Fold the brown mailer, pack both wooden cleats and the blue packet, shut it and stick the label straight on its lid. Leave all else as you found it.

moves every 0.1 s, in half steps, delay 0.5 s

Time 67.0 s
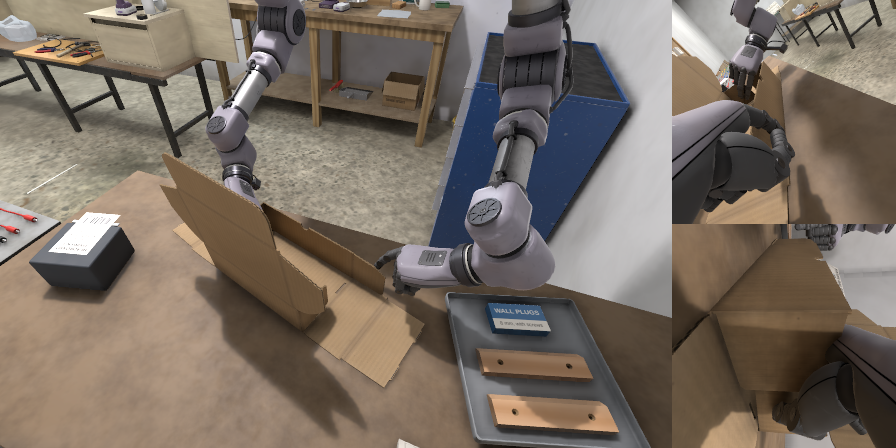C543 R443629378460561432575479438000t512542623i521553625m505555625r488543556l472540551e466547480 L530627349484598508587518454000t532422595i526390621m505460564r489462559l473464554e579549400

L442500517501500499500
L447498529501502496500i500498499
L454498539504506493500
L464498546508510486500i500496498
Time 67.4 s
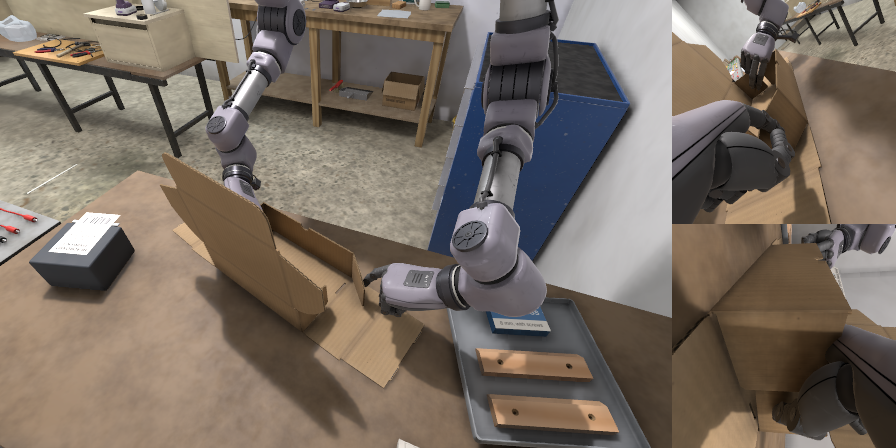C543 R443629378460561432575479438000t512542623i521554625m505555625r488543556l472540551e466547480 L522628340484598508587518454000t532422595i526391622m505460564r489462559l473464554e569552392

L475496546511516480500i500496499
L485494544512518476500
L494494541514518474500
L499496527511512483500
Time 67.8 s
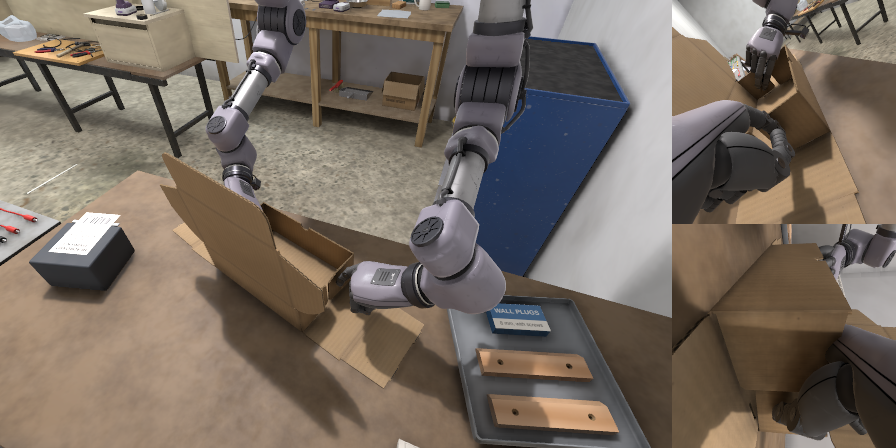C543 R443629378460561432575479438000t512542623i521554625m505555625r488543556l472540551e466547480 L510628343486599509587517454000t532422595i526393622m505460564r489462559l473464554e558554395

L502494510503506494500i500499499
L503474506495500509500
L502450510488498521500
L503438511484498526500i500499500
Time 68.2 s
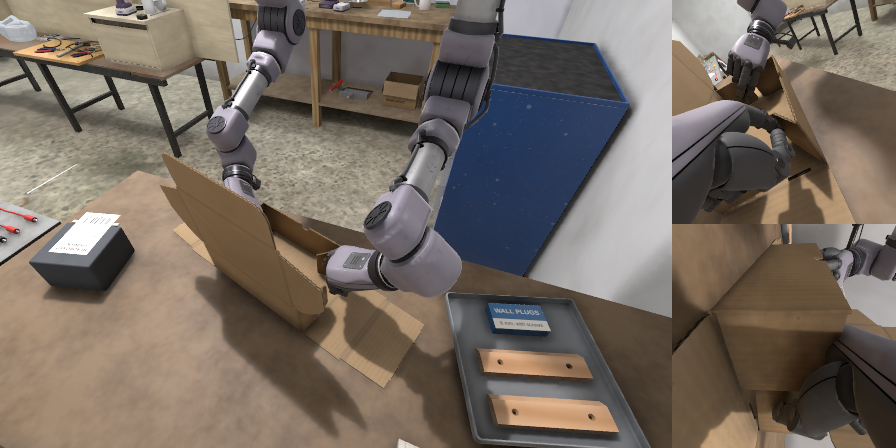C543 R443629378460561432575479438000t512542623i521554625m505555625r488543556l472540551e466547480 L505627352499599516584509446000t532422595i527389621m505460564r489462559l473464554e547555399

L507442507485496524500i500499500
L529458484490484513500i500501501
L557480458497470500500
R500512500496498504500 L572494442498464493500
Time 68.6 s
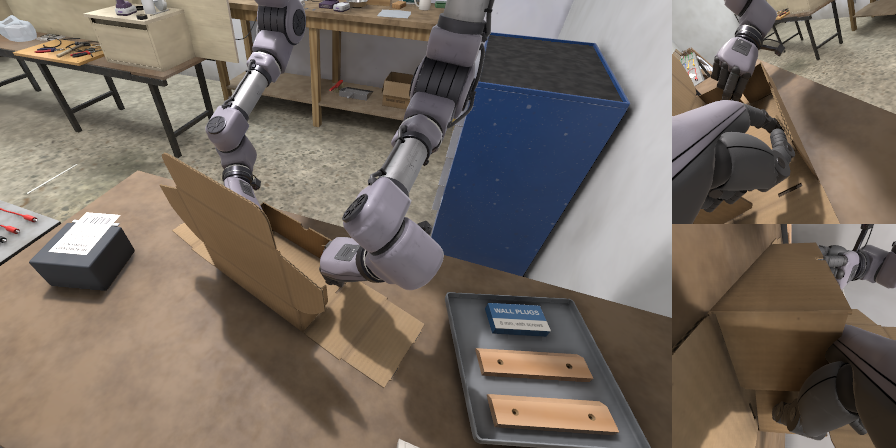C543 R443629378460561432575479438000t512542623i521554625m505555625r488543556l472540551e466547480 L504624356505598518581506442000t532422595i527389621m505460564r489462559l473464554e543554402

L571504438498462493500i500501500
L565518432498462493500
L564532428500462492500
L564542431498462490500
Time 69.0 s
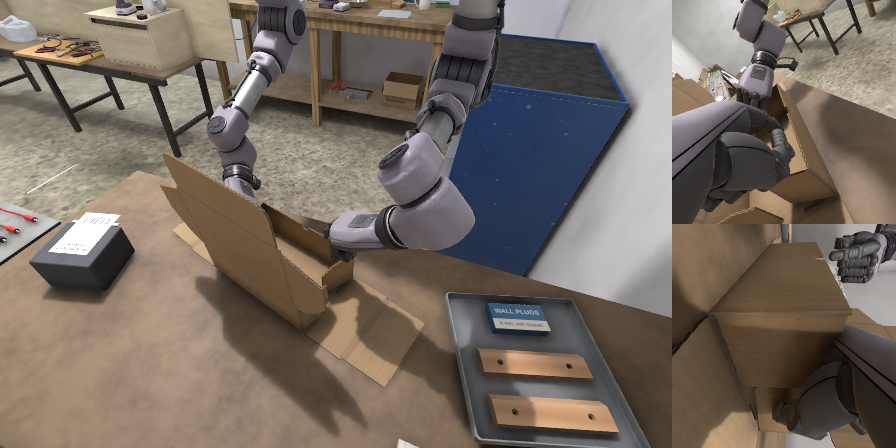C543 R443629378460561432575479437000t512542623i521554625m505555625r488543556l472540551e466547480 L506613356490599507583512446000t532422595i527388621m505460564r489462559l473464554e555554410

L569546431498460490500
L571546441497462492500
L571546449496462490500
L566546458496462487500
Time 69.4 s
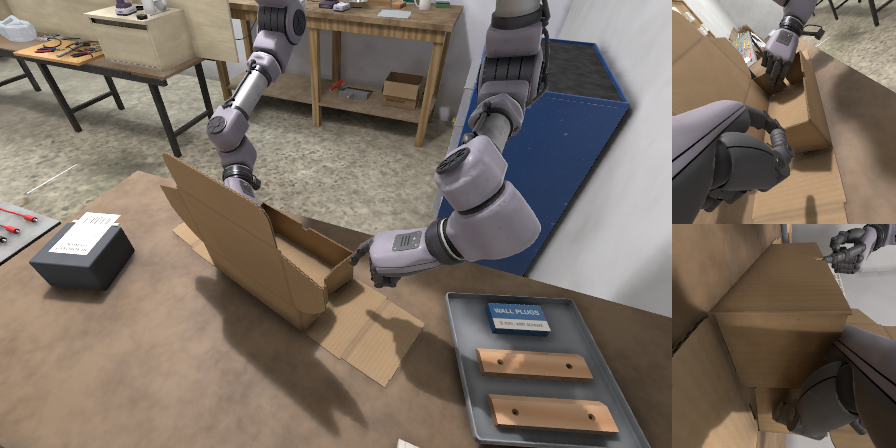C543 R443629378460561432575479438000t512542623i521554625m505555625r488543556l472540551e466547480 L521614342494600505595507471000t532422595i526390621m505460564r489462559l473464554e574551403

L559544465496466487500
L536530479496478490500
hold
hold
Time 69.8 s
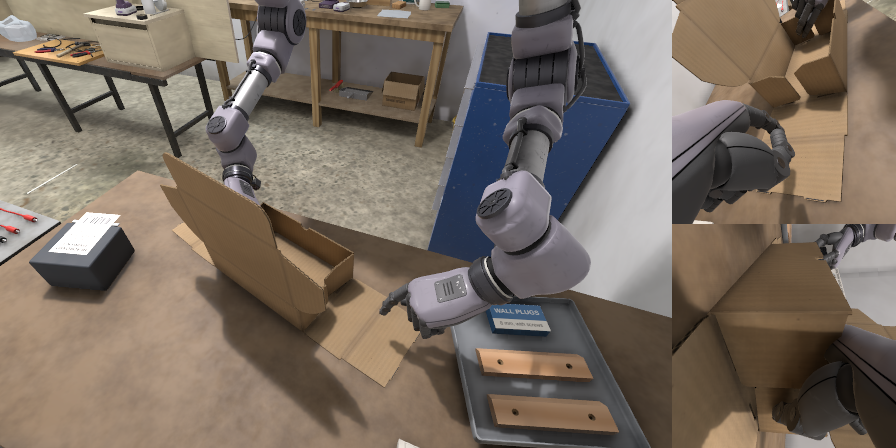C543 R443629378460561432575479438000t512542623i521554625m505555625r488543556l472540551e466547480 L535623328499600504600501498000t532422595i526390621m505460564r489462559l473464554e582548395

hold
L500500500
hold
L500500497
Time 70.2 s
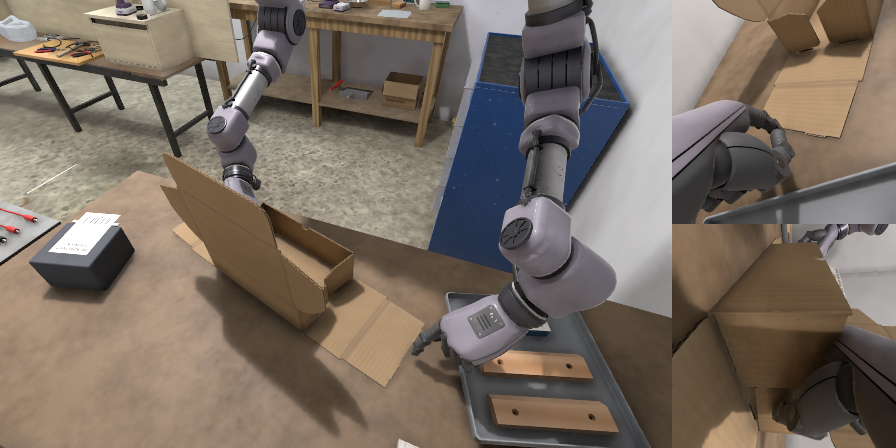C543 R443629378460561432575479438000t512542623i521554625m505555625r488543556l472540551e466547480 L547631321506600502598493521000t532422595i526390621m505460564r489462559l473464554e584547393

L500500497
hold
hold
L472478523501512504500
L446454545502524510500
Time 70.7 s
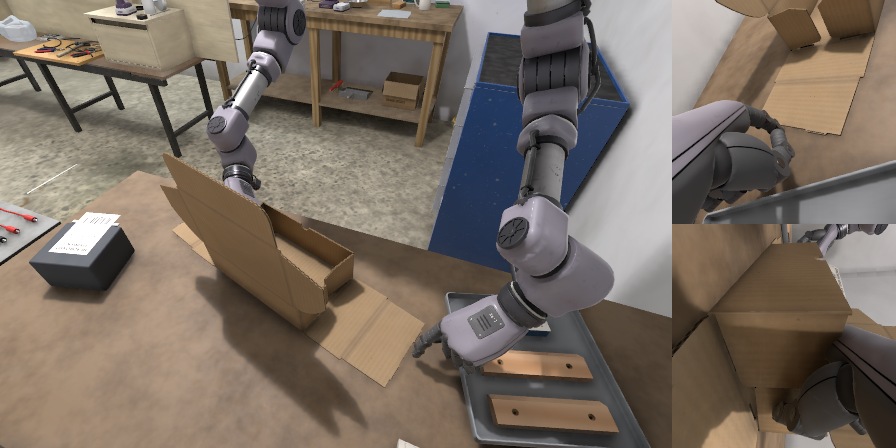C543 R443629378460561432575479438000t512542623i521554625m505555625r488543556l472540551e466547480 L547631321507600501597493522000t532422595i526390621m505460564r489462559l473464554e584547394

L429444554503530511500
L430446552502532510500
L425444550499532510500
L426448551497530509500
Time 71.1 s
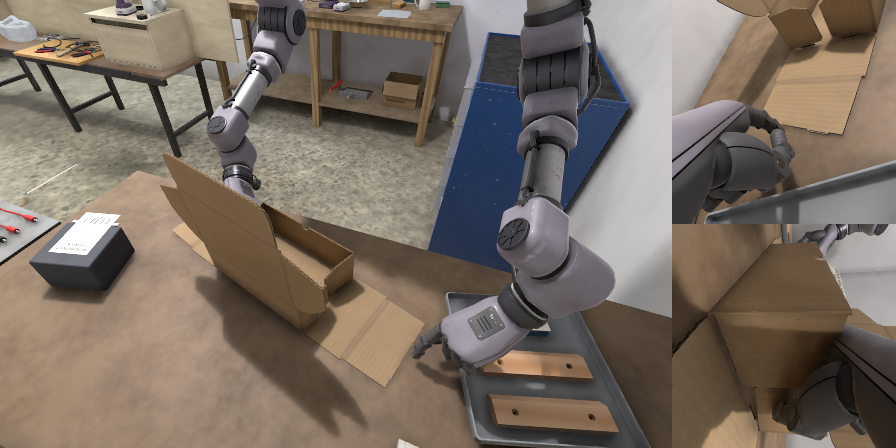C543 R443629378460561432575479438000t512542623i521554625m505555625r488543556l472540551e466547480 L547631320507600501597493521000t532422595i526390621m505460564r489462559l473464554e584547393

L425458555500530508500
L425472561502530507500
L422494564500530503500
L425516561500528497500
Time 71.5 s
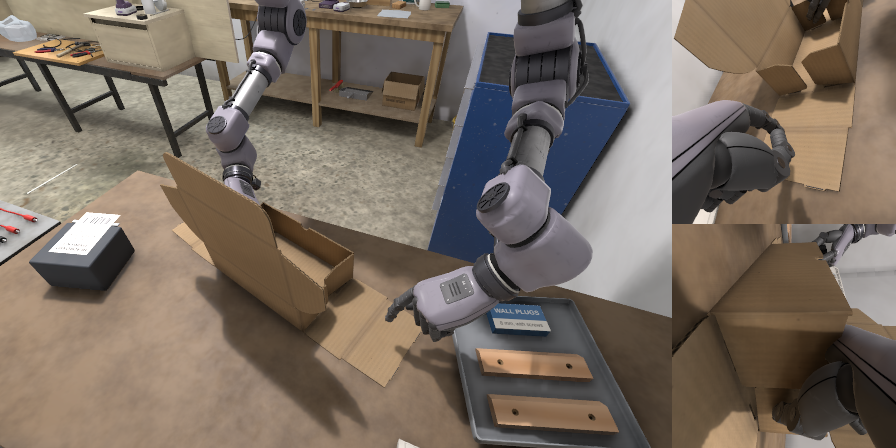C543 R443629378460561432575479438000t512542623i521554625m505555625r488543556l472540551e466547480 L534620330501600501600499502000t532422595i526390621m505460564r489462559l473464554e582548399

L453534538501518496500
L482542513
L506542497
L510534493
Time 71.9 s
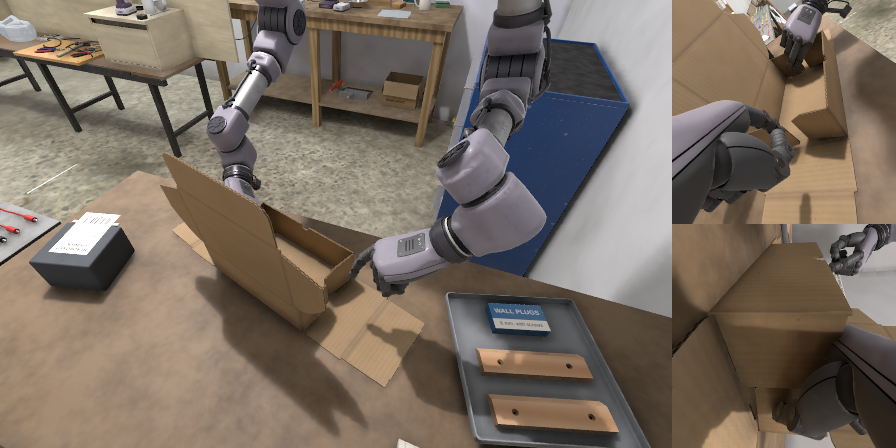C543 R443629378460561432575479438000t512542623i521554625m505555625r488543556l472540551e466547480 L518611341495600500598505480000t532422595i526390621m505460564r489462559l473464554e571552407

L517518488
L522506485
L524500484
L521500487
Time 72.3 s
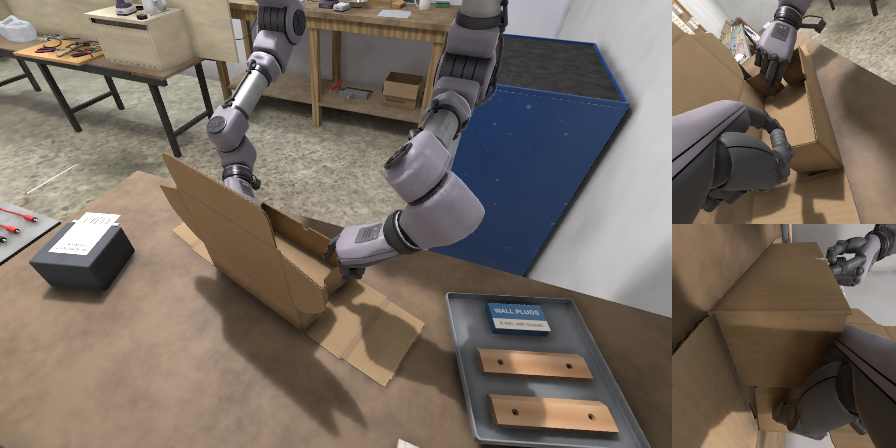C543 R443629378460561432575479437000t512542623i521554625m505555625r488543556l472540551e466547480 L508617350497600501594503467000t532422595i526390621m505460564r489462559l473464554e555554412

L503496500
L483488514
L480468515
L494452506
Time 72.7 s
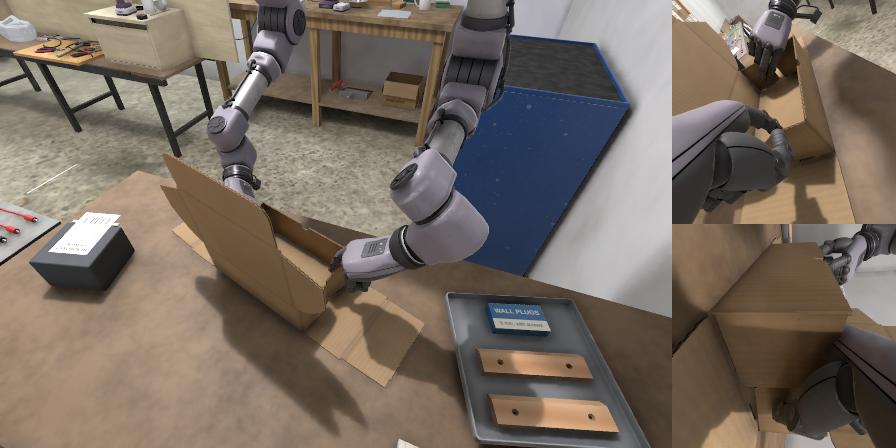C543 R443629378460561432575479438000t512542623i521554625m505555625r488543556l472540551e466547480 L511622347497600501594503467000t532422595i527389621m505460564r489462559l473464554e558554409

L503464500
hold
hold
L500500500
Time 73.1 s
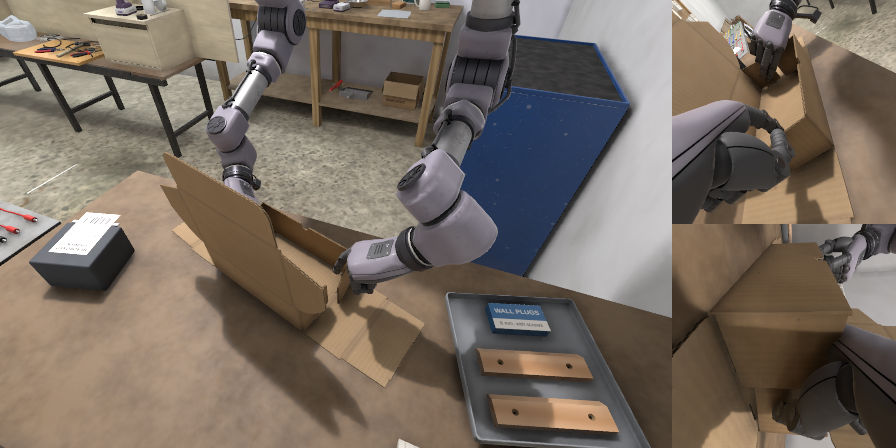C543 R443629378460561432575479438000t512542623i521554625m505555625r488543556l472540551e466547480 L511621347497600501594503467000t532422595i526390621m505460564r489462559l473464554e559554409

L504500496
L531506477501500504500
L556514459503500508500
L549530467
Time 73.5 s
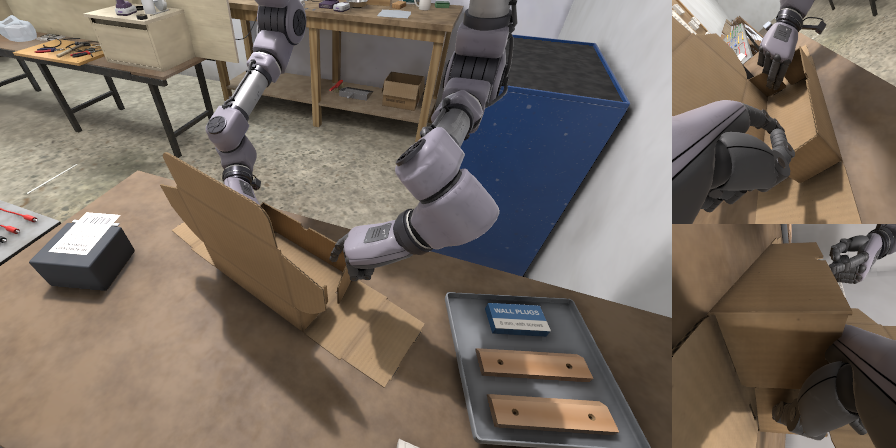C543 R443629378460561432575479438000t512542623i521554625m505555625r488543556l472540551e466547480 L511614348497600501594503467000t532422595i526390621m505460564r489462559l473464554e559554411

L515542490
L492538509
L486522512
L483512514
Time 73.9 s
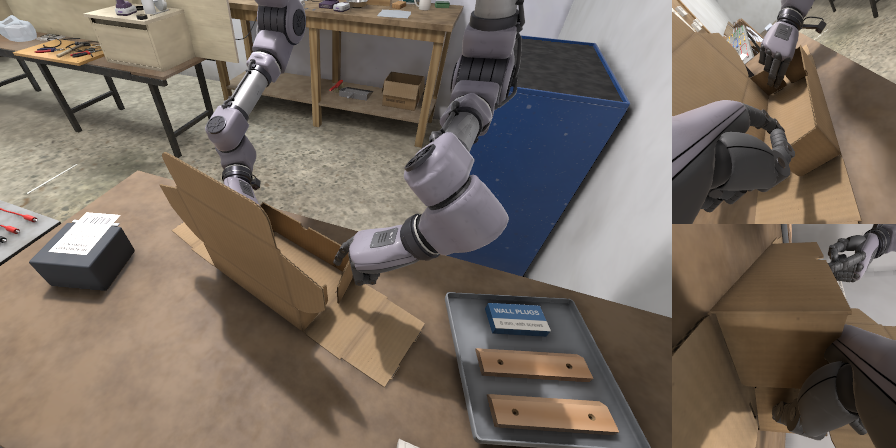C543 R443629378460561432575479438000t512542623i521554625m505555625r488543556l472540551e466547480 L514615345495600502594505467000t532422595i526390621m505460564r489462559l473464554e562553408

L486504512
L507496496
L533494477500498500500
L554502461499484496500
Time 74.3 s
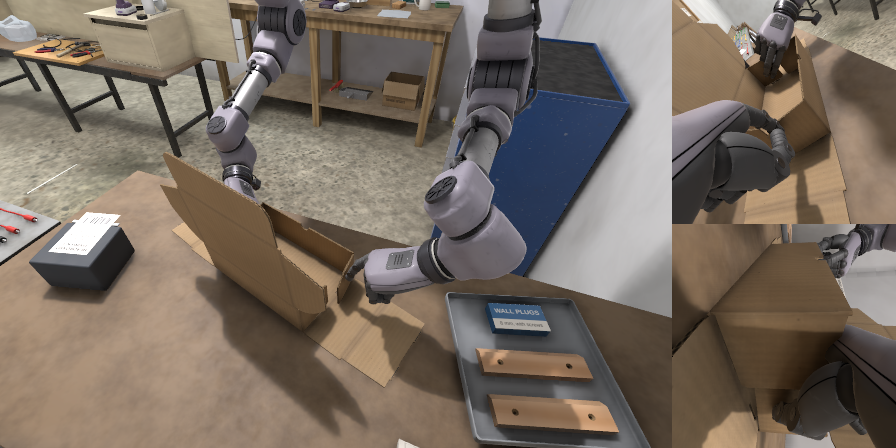C543 R443629378460561432575479438000t512542623i521554625m505555625r488543556l472540551e466547480 L517622342493600503594507467000t532422595i526390621m505460564r489462559l473464554e567553402

L563516455498470493500
L566522455498462490500
L566522452498462490500
L564522453498462490500
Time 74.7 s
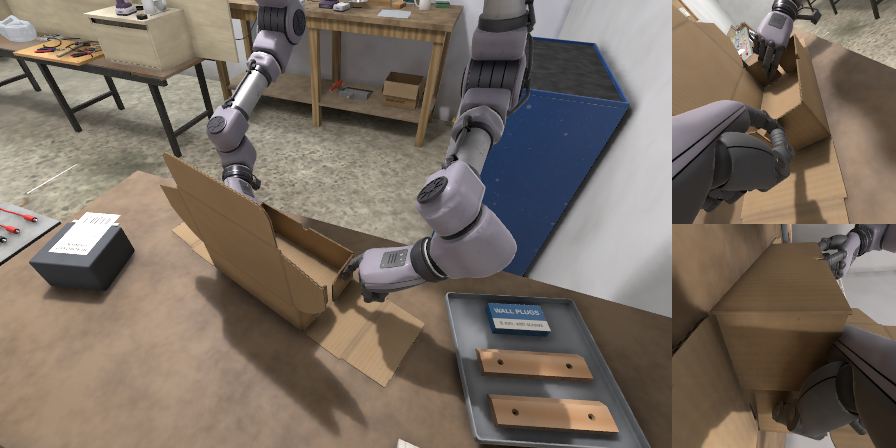C543 R443629378460561432575479438000t512542623i521554625m505555625r488543556l472540551e466547480 L517622343493600502594507467000t532422595i526390621m505460564r489462559l473464554e565553404

L567522451498462490500
L564522453498464490500
L561522454500464492500
L539512471500476494500
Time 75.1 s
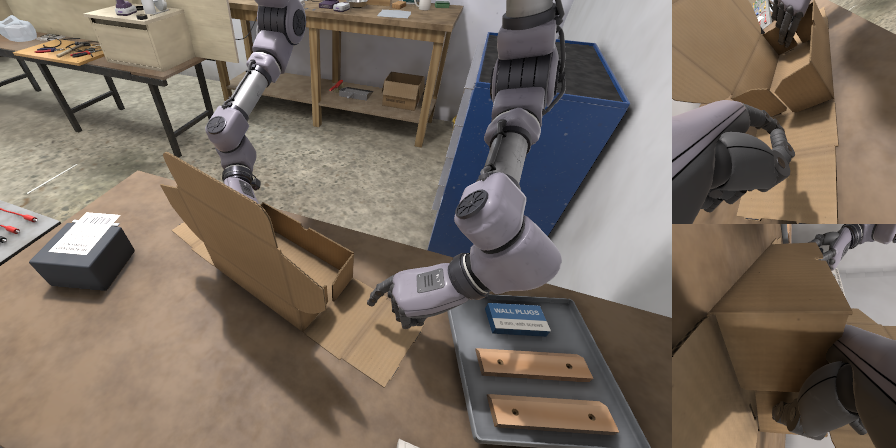C543 R443629378461561432575479438000t512542623i521554625m505555625r488543556l472540551e466547480 L530625333498600501599502488000t532422595i526390621m505460564r489462559l473464554e576550399

L515504490
hold
hold
hold
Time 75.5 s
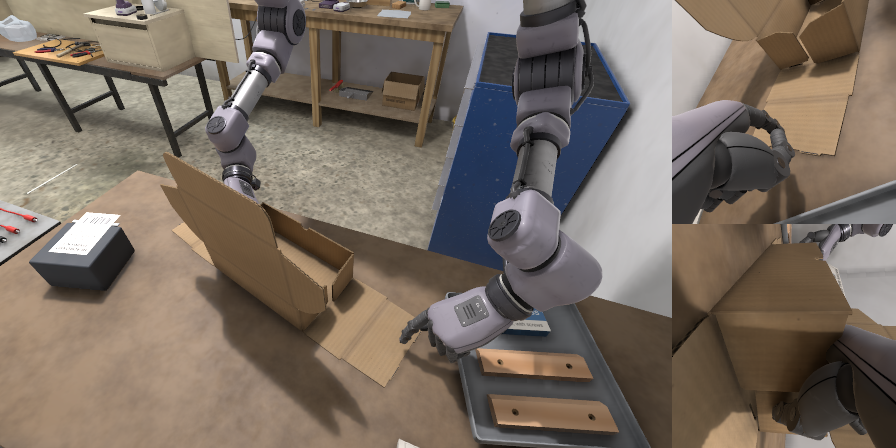C543 R443629378461561432575479438000t512542623i521554625m505555625r488543556l472540551e466547480 L544630323505600501599495515000t532422595i526390621m505460564r489462559l473464554e583548395

hold
L499508501
L496514501
L494518503
L496516504
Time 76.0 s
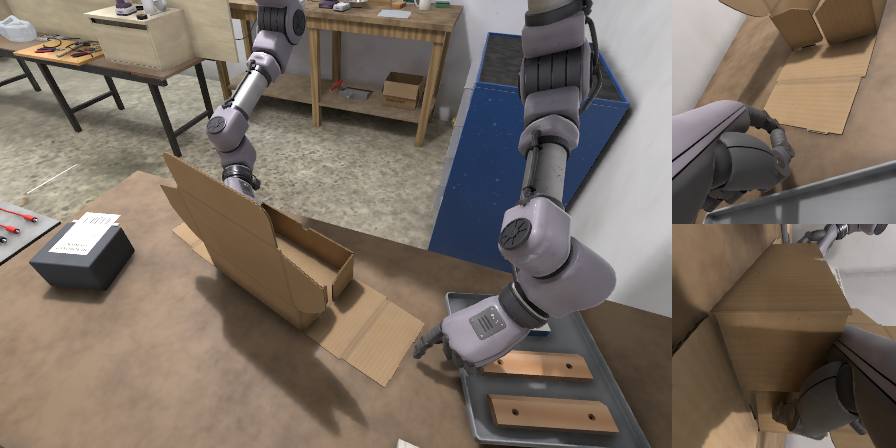C543 R443629378461561432575479438000t512542623i521554625m505555625r488543556l472540551e466547480 L547631320506600502597493522000t532422595i526390621m505460564r489462559l473464554e584547393

L492510509
L487502510
L485500513
L486500512
L490498513
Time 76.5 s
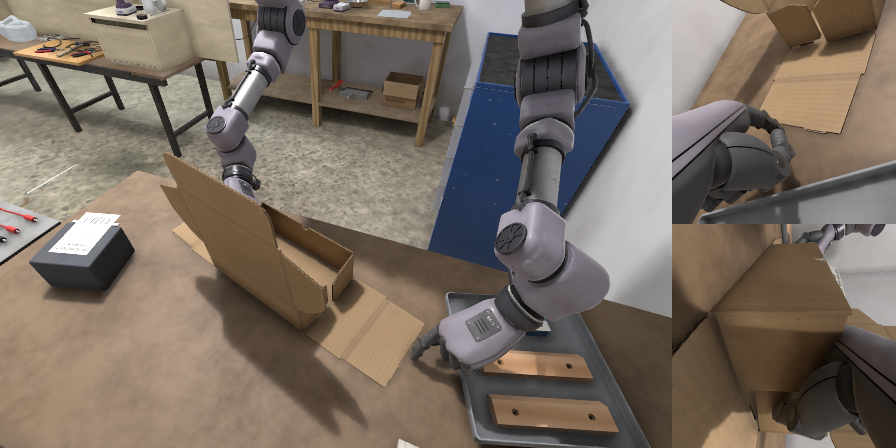C543 R443629378461561432575479438000t512542623i521554625m505555625r488543556l472540551e466547480 L546633320506600502597494522000t532422595i526390621m505460564r489462559l473464554e582548393

L493496513i501495498
L493486510i501494498
L492476509
L490468510
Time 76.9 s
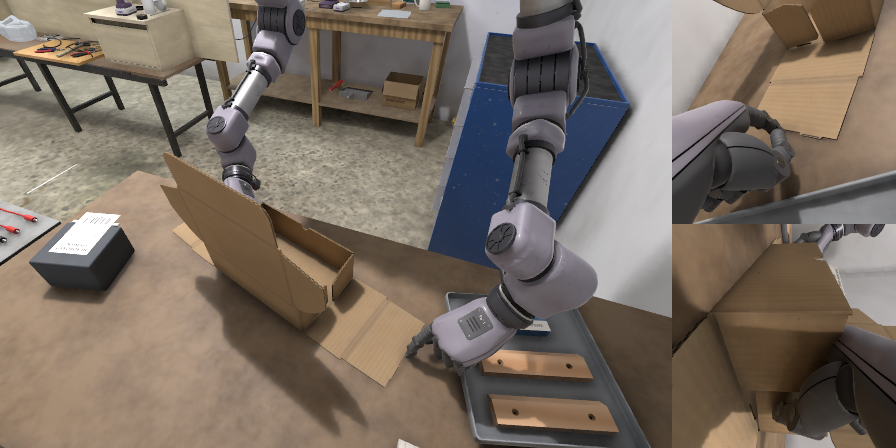C543 R443629378461561432575479438000t512542623i521554625m505555625r488543556l472540551e466547480 L544634322506600501597494522000t532422595i526392622m505460564r489462559l473464554e581548395

L486464514i501491497
L481462517
L475462523i501490497
L471468527i501487496
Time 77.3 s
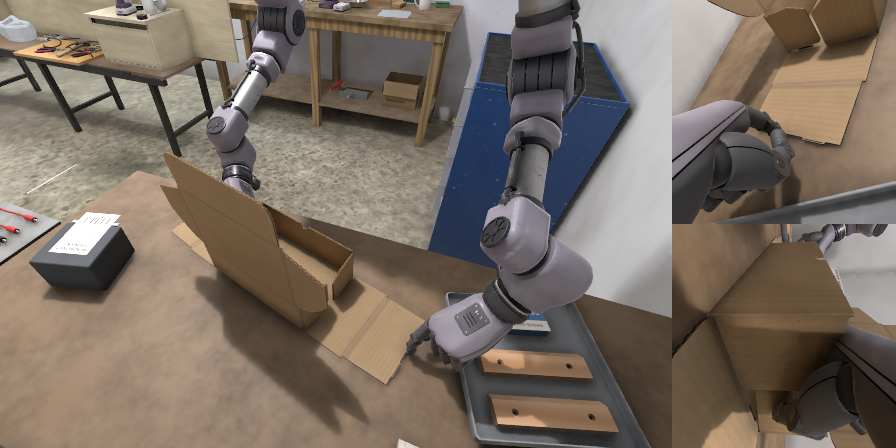C543 R443629378461561431576479438000t512542623i521554625m505555625r488543556l472540551e466547480 L543632323507600501597493523000t532422595i526397623m505460564r489462559l473464554e581549396

L472472526504504501500
L494480503504514504500
L518488478504522510500i502486495
L533508463504524510500i501491496
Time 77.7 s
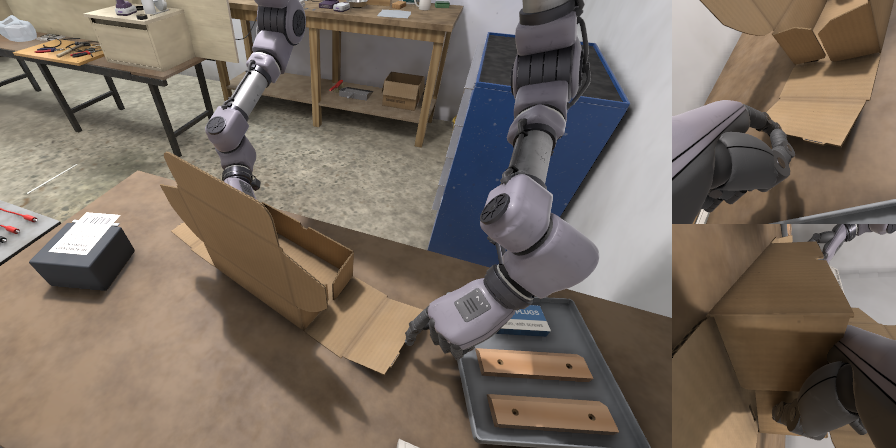C543 R443629378461561431576479438000t512542623i521554625m505555625r488543556l472540551e466547480 L542625324507600501597493523000t532422595i526398624m505460564r489462559l473464554e584547399

L535530464503522508500i500502500
L526544470503520508500i499506502
L525548471503518508500
L516548474503520508500
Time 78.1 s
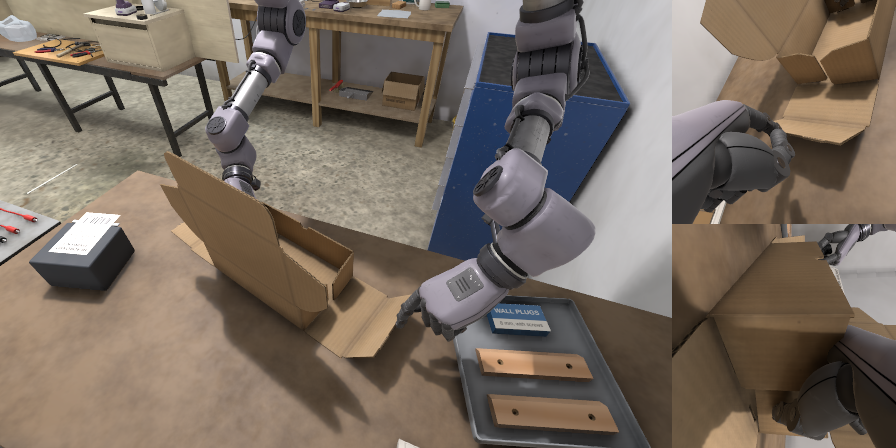C543 R443629378461561431576479438000t512542623i521554625m505555625r488543556l472540551e466547480 L538618327505600501598495520000t532422595i526391622m505460564r489462559l473464554e586547401

L505548486503520508500
L496548490502520510500
L497544492502520507500
L497528494501514504500
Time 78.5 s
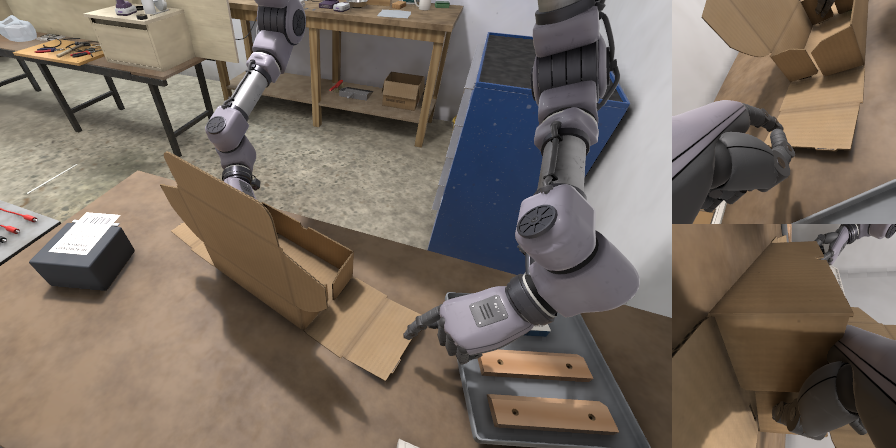C543 R443629378460561432575479438000t512542623i521554625m505555625r488543556l472540551e466547480 L544623320499600503600501504000t532422595i527387620m505460564r489462559l473464554e587545388

hold
hold
hold
hold
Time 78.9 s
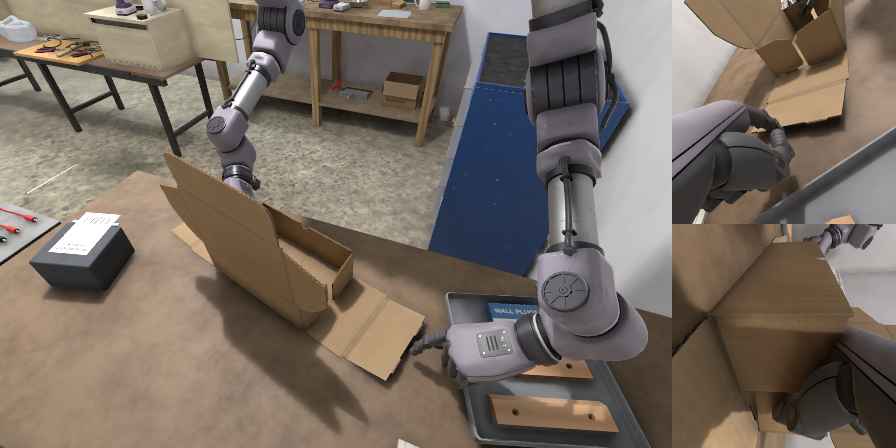C543 R443629378460561432575479438000t512542623i521554625m505555625r488543556l472540551e466547480 L545633316492600506599508490000t532422595i527389621m505460564r489462559l473464554e578545375

hold
hold
L501502501
hold
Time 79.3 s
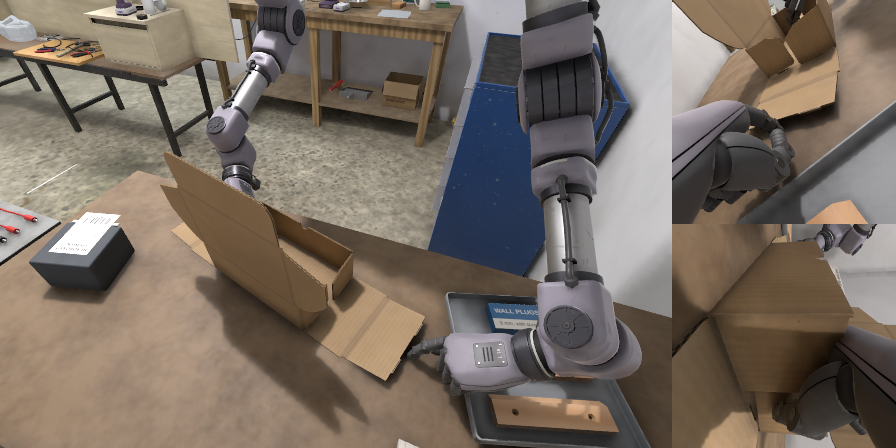C543 R443629378461561432575479438000t512542623i521554625m505555625r488543556l472540551e466547480 L545637315490599507598511484000t532422595i527389621m505460564r489462559l473464554e573545369

L501500501
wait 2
L495494511500498500500
L488486521
L486476523500498500500
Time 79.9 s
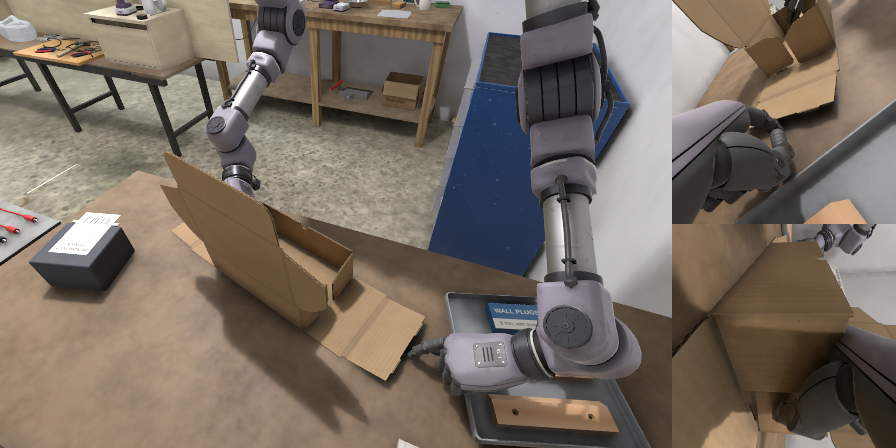C543 R443629378461561432575479438000t512542623i521554625m505555625r488543556l472540551e466547480 L545637315491599507598510484000t532422595i527389621m505460564r489462559l473464554e573545369

L485468516
L483466514
L481468517i500496499
L475470520i501495498
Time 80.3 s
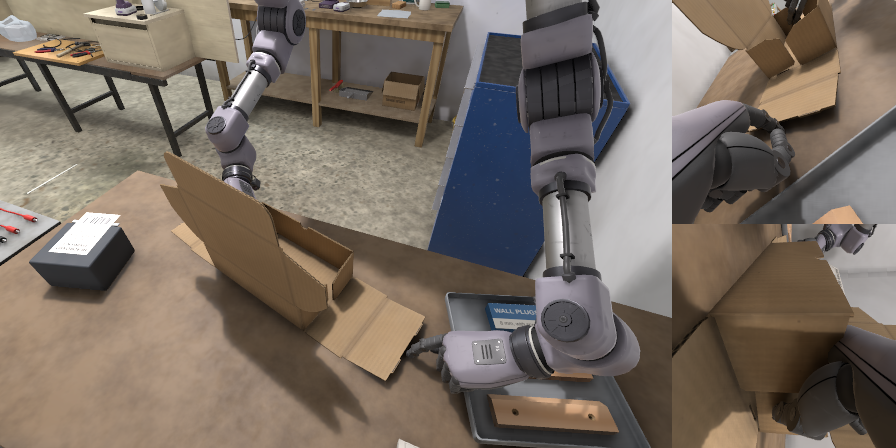C543 R443629378461561431575479438000t512542623i521554625m505555625r488543556l472540551e466547480 L544636316491599507598510484000t532422595i526390621m505460564r489462559l473464554e574545371

L474474522
L469478523
L469484523i500496499
L468498525
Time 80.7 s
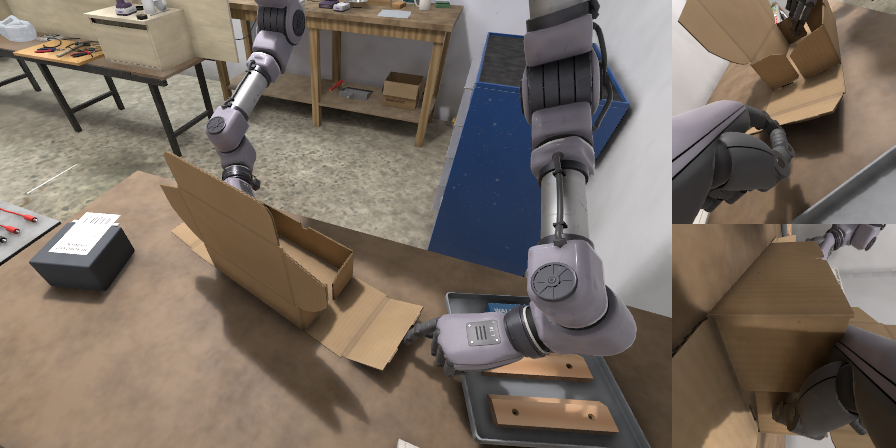C543 R443629378461561431576479438000t512542623i521554625m505555625r488543556l472540551e466547480 L541629319491599507598510485000t532422595i526393622m505460564r489462559l473464554e579546379

L468508525499502501500i500497499
L471496516493508504500i500497499
L473476508486514506500i500497498
L472466503482518507500
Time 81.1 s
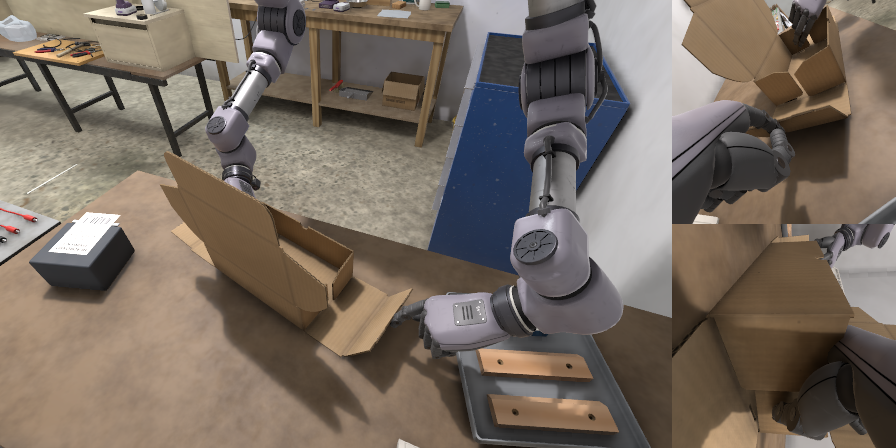C543 R443629378461561432575479438000t512542623i521554625m505555625r488543556l472540551e466547480 L536624324491599507598510485000t532422595i526390621m505460564r489462559l473464554e581547385

L470466505482520510500
L469468506483520509500i500497499
L468470508483518509500
L463474509483518509500
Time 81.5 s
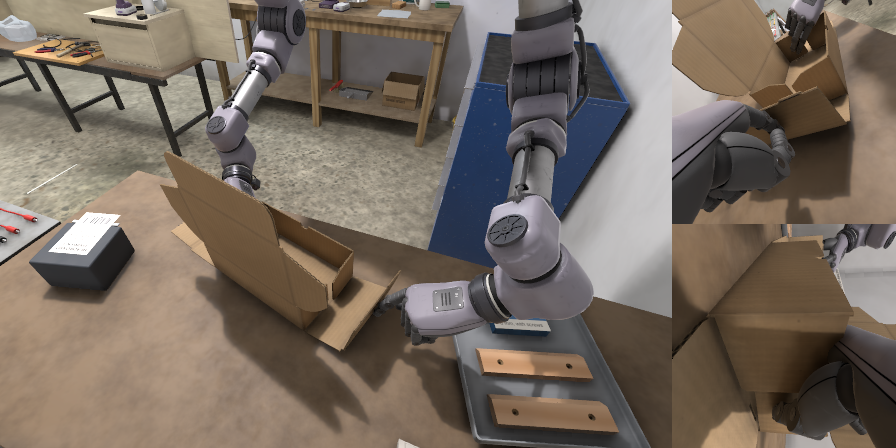C543 R443629378461561432575479438000t512542623i521554625m505555625r488543556l472540551e466547480 L530622327489599504597512481000t532422595i527389622m505460564r489462559l473464554e578549389

L466476509483518509500i500498499
L462478511483518509500
L462480513483518509500
L461484515485516507500
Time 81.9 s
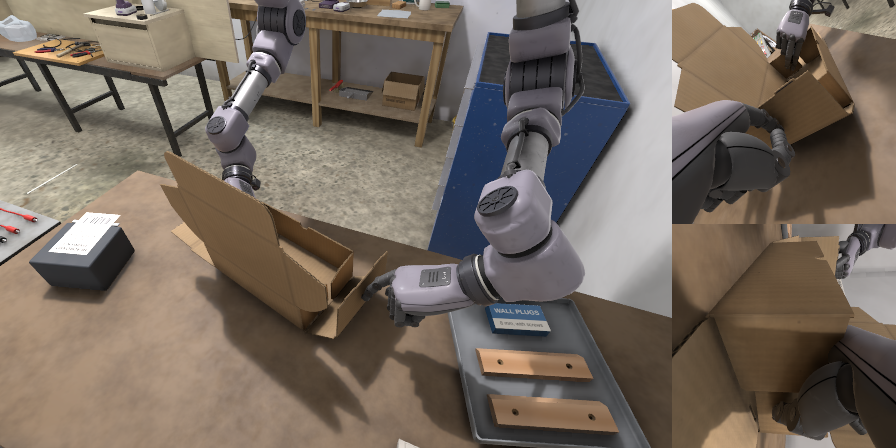C543 R443629378461561432575479438000t512542623i521554625m505555625r488543556l472540551e466547480 L523615328482598492593514466000t532422595i527389621m505460564r489462559l473464554e579549393

L465486513487514507500
L475492509492510506500
Li500499500
hold
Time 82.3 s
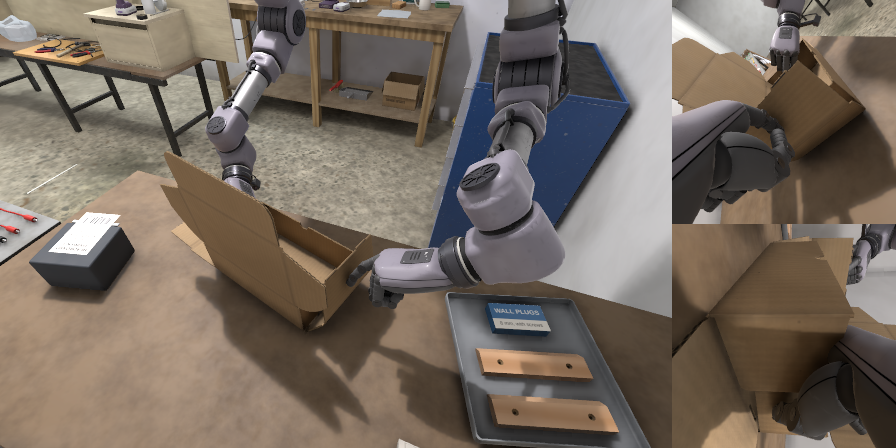C543 R443629378461561432575479438000t512542623i521554625m505555625r488543556l472540551e466547480 L515610329474595483586515452000t532422595i526390621m505460564r489462559l473464554e576550396

hold
Lt500502502i500501500
Lt499515515i500502501m500502511r500502504l500500501
Lt494546531i499506503m500490540r501501527l501505513
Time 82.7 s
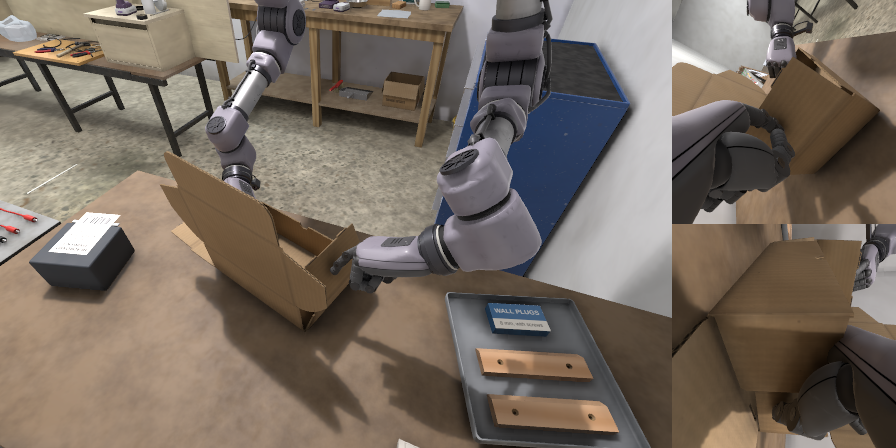C543 R443629378460561432575479438000t512542623i521554625m505555625r488543556l472540551e466547480 L508607332468592478581514443000t532422595i527389621m505460564r489462559l473464554e571552399

Lt488572527m500459556r499479555l499493541
Lt486565513i499506503m500436544r496444555l492459552
Lt488546498m500447518r495433531l486431531
Lt494523495i500500501m500473502l489447507
Li500496499m500490499
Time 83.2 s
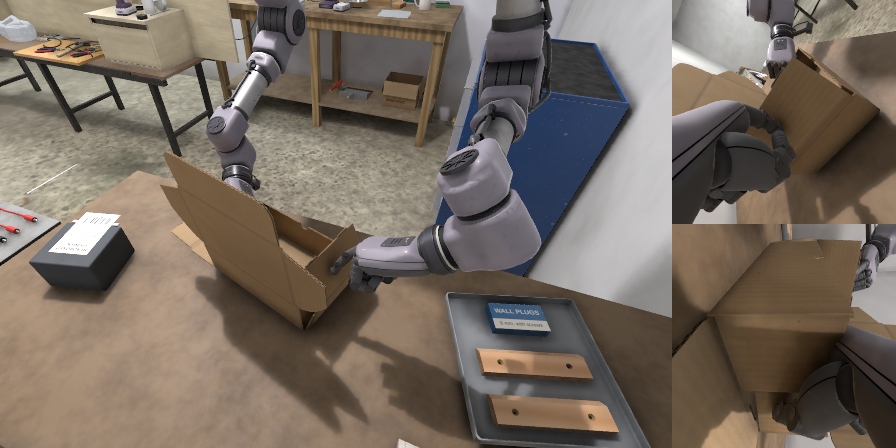C543 R443629378461561432575479438000t512542623i521554625m505555625r488543556l472540551e466547480 L509607331468592478581514443000t532426599i526390621m505461567r489463560l473464554e571552399

Lt499504499m500496500r499493498l498491496
Li501495498
hold
Lt500497501i500499500m500503500r500502500l500501501
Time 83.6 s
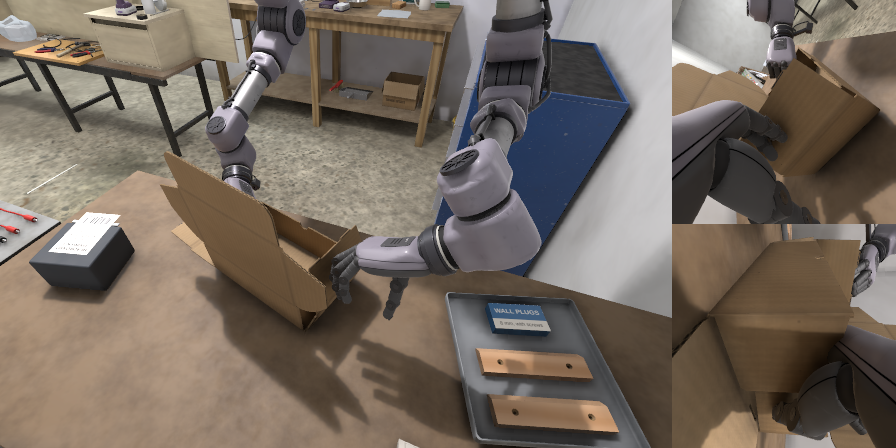C543 R443629378461561432575479438000t512542623i521554625m505555625r488543556l472540551e466547480 L509607331468592478581514443086t518502626i526398625m505403626r486414624l466426610e571552399

L496496507
L486492517499498504500t500499500m500501500l500499500
L478492526499498507500t500498500i500503500m500502500r500504500l500501501
L475496526499498510500t500497501i500501500m500501500r500505500l501503502
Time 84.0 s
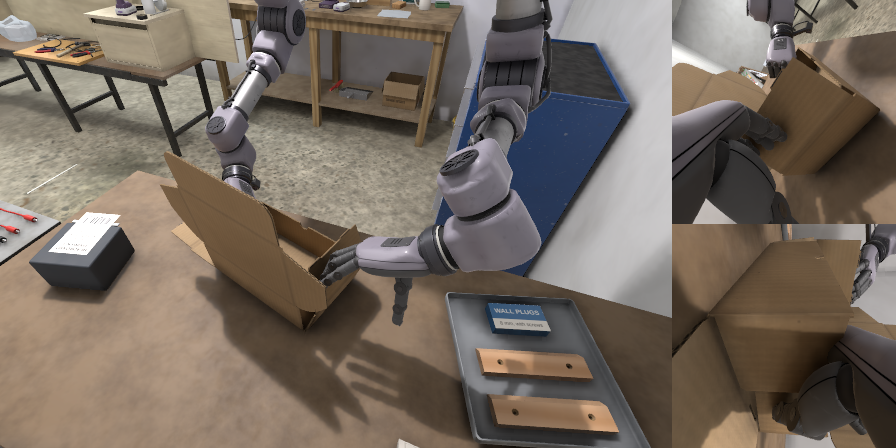C543 R443629378461561432575479438000t512542623i521554625m505555625r488543556l472540551e466547480 L509607331468592478581514443096t515513623i526396625m505394625r484394622l460399603e571552399

L474500525499498510500t500483503i499507502m500505500r501506500l501505503
L474504525500498511500t501466503i499515503m500510501r500505500l501505502
L472508526500500514500t501465500i499517502m500510500
L472514523500500514500t502462494i499520500m500511500r500502500l500502501
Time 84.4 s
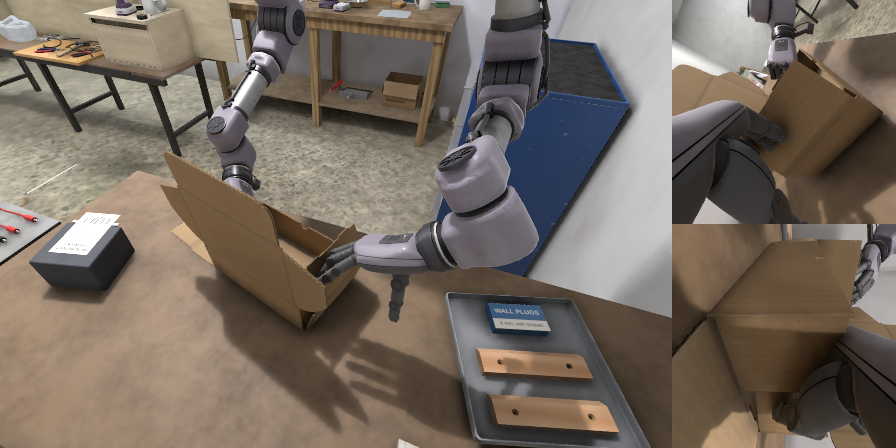C543 R443629378461561432575479438000t512542623i521554625m505555625r488543556l472540551e466547480 L507606333467592478581515444096t515510624i526396625m505396625r484396621l460399604e570552401

L474518522503498514500t501478492i499516497m500514499r500504500l501503501
L475522523505498515500t499517499i500500497m500512500r501516500l503512503
L482522519503498514500t498530502i501489497m500503500r501511500l502508502
L485524516503500511500t498523503i501485499m500499500r501507500l501505501
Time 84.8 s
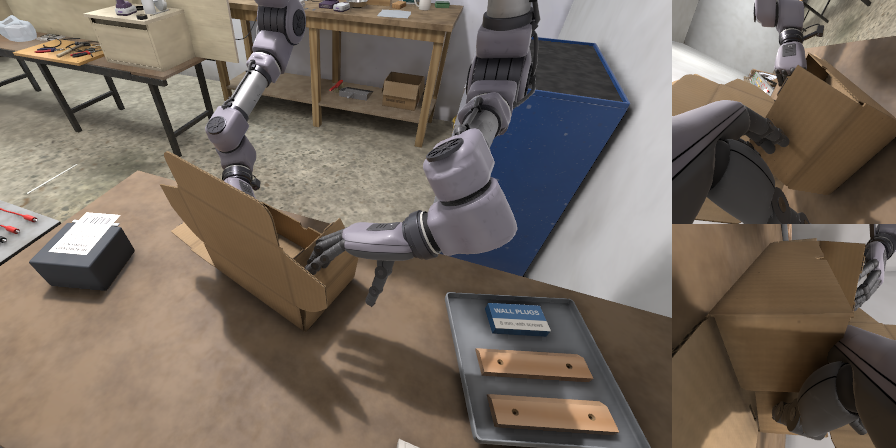C543 R443629378461561432575479438000t512542623i521554625m505555625r488543556l472540551e466547480 L501606338461589477581521445073t515492627i525406627m505402626r485403621l462404606e568553406

L489522512506500508500t499505501i501492500m500504500r501506500l502508500
L492520509506500508500t500502500i501493500m500502500r500502500l501504500
L493518507504500507500t500504500i501492500m500497500r500497500l500498500
L494514506503500503500t500501500i500496501m500499500r500499500l499498500
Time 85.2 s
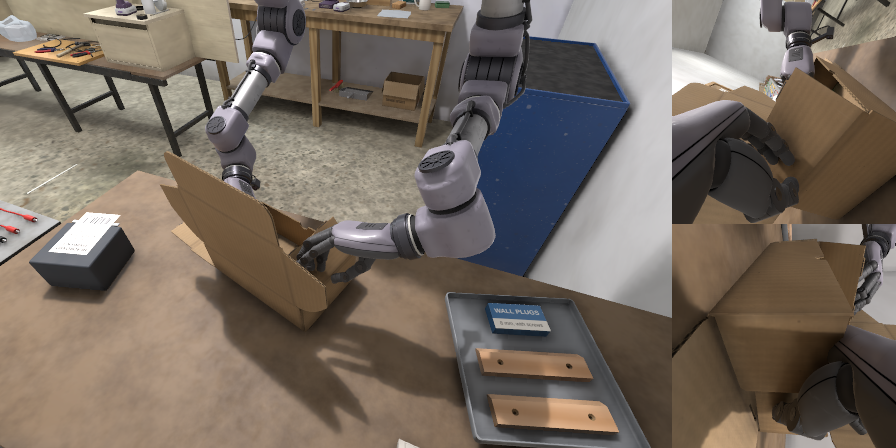C543 R443629378461561432575479438000t512542623i521554625m505555625r488543556l472540551e466547480 L495609342452585478579530446025t516464622i523430625m505418625r485410622l463411608e565553409

L493510504501500501500t501500500i500499501m500499500
L494508503501500501500t500499500i500499501r500501500l500500499
L493506504t500497500i500504501m500503500r500503500l500502500
L494504506499500499500t500497500i499506501m500504500r500504500l501504500
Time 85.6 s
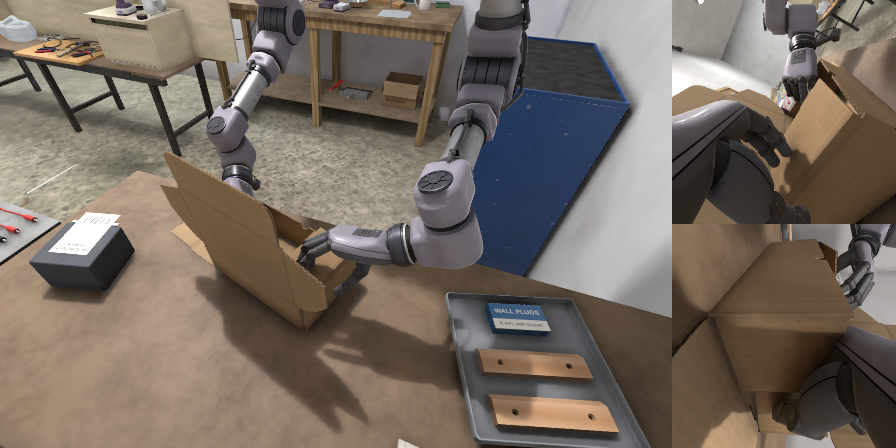C543 R443629378461561432575479438000t512542623i521554625m505555625r488543556l472540551e466547480 L493613345446582480576538447051t515485625i524419624m505421625r486420622l465420609e565553408

L493508507493500490500t500496500i499508500m500505500r500505500l501505500
L493516507488500480500t500496500i500504500l501504500
L493518507485500478500i500504500m500503500r500502500
L496516504485500480500t500497500m500501500r500503500l501503500
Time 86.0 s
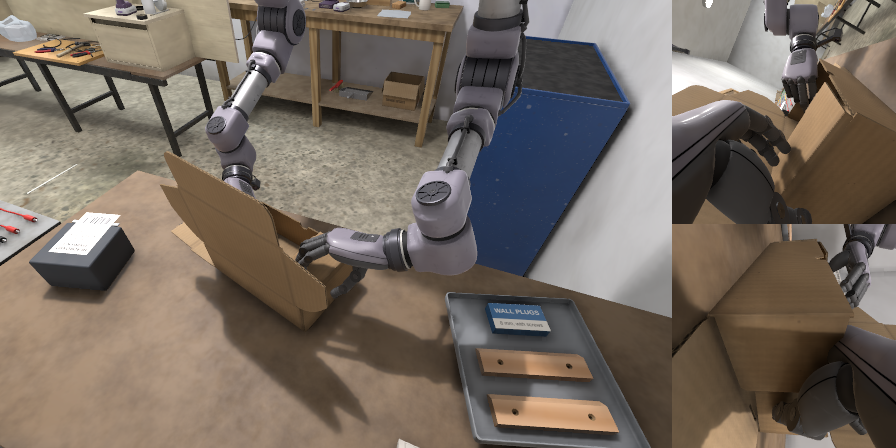C543 R443629378461561432575479438000t512542623i521554625m505555625r488543556l472540551e466547480 L491615346444581482575541448056t515487625i524414625m505418625r486419622l465418609e564553407

L499514501488500483500t500495499i500503500m500501500
L499516501490500485500t500493499i500505500m500503500r500502500
L501520501493500487500r500504500l501503500
L501526501496500493500t501495499i500504499m500503499l501504500
